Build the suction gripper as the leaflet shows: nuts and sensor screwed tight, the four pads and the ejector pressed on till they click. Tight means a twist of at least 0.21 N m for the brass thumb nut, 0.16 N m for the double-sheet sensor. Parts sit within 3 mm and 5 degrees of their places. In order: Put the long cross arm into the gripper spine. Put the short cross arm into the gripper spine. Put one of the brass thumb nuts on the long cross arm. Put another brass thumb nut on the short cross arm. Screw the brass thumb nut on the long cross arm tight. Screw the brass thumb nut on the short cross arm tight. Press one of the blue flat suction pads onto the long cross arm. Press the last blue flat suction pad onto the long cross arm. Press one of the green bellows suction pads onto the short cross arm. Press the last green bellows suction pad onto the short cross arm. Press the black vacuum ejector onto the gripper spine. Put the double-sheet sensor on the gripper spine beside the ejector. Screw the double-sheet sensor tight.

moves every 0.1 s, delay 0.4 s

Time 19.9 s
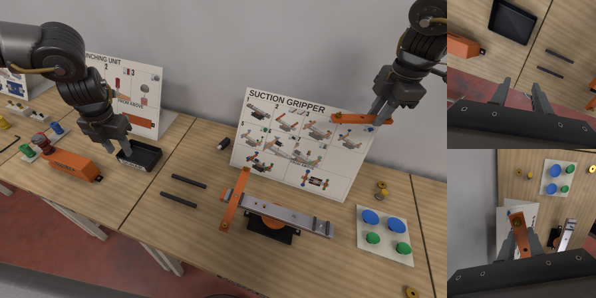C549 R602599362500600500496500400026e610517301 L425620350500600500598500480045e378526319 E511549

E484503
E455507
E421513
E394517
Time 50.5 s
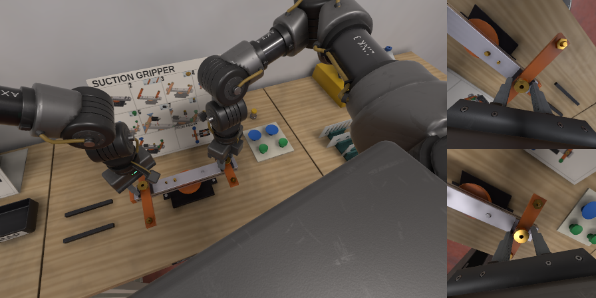C556 R502643336500600500544500590038e548550365 L443643315500600500439500421039e405530290 E470556

R500500500501445500500 L500500500500445500500
R500499500501446500500 L500500500500446500500
R500499499500446500500 L500500499500446500500
R500499500500445500500e500496500 L500500499500445500500
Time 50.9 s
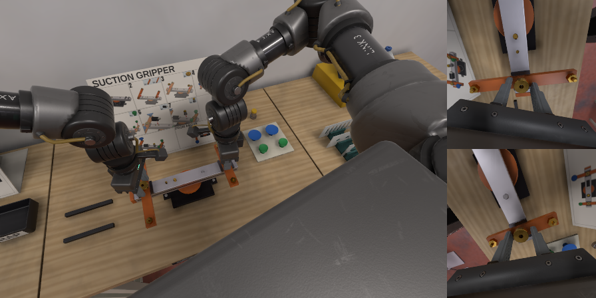C556 R502643336500600500481500598038e548549366 L443643315500600500500500400039e401535290 E470556

R500500500500445500500 L500500500500445500500
R500500500500445500500 L500500500500445500500
R500500499500446500500e499496500 L500500500500446500500
R500500500500446500500 L500500500499446500500
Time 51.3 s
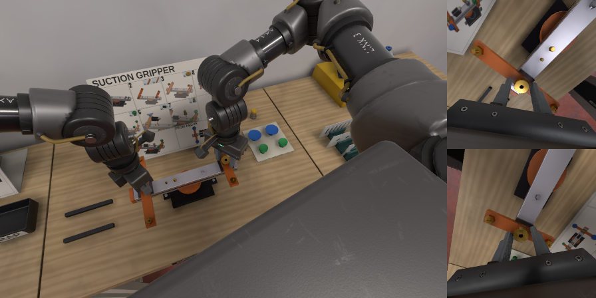C556 R502643336500600500410500544038e547548366 L443643315500600500580500440039e398540289 E470556

R500500500500446500500 L500500500500446500500e498508499
R500500500500445500500 L500500500500445501500
R500500500500445500500 L500500500500445500500e499501500
R500500500500445500500 L500500499500445500500e500499500
